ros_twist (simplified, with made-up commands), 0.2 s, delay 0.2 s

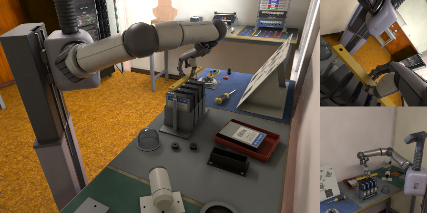R 465 -133 209, -1 0 -100, -71 71 0, 17, tips 13 23 105, 20 53 105, 6 53 105, -8 36 47. Base. Camera 217 -936 554, 15 85 -50, 98 -19 -3

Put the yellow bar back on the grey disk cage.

twist: {linear: {x: 0.000, y: 0.000, z: 0.000}, angular: {x: 0.00, y: 0.00, z: 0.00}}
gripper: {position: 0.002}
thumb: {thumb_x: 0.000, thumb_y: 0.000, thumb_z: 0.000}
index: {index_x: 0.000, index_y: 0.000, index_z: 0.000}
middle: {middle_x: 0.000, middle_y: 0.000, middle_z: 0.000}
ring: {ring_x: 0.000, ring_y: 0.000, ring_z: 0.000}
cmd_vel: {linear: {x: 0.000, y: 0.000}, angular: {z: 0.00}}
